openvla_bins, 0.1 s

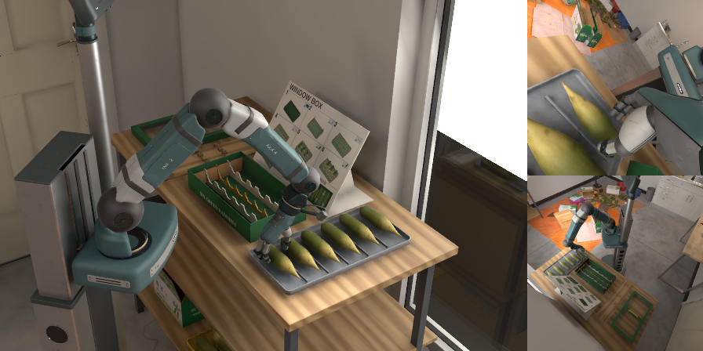R 33 213 2073, 3 70 72, -82 42 -38, 50, tips 15 14 125, 24 79 126, 7 80 126. Base. Camera 2199, 0 -84 -54

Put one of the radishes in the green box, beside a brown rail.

129 131 131 128 128 128 132 128 128 128 128 128 128 128 128 128 128 128 128
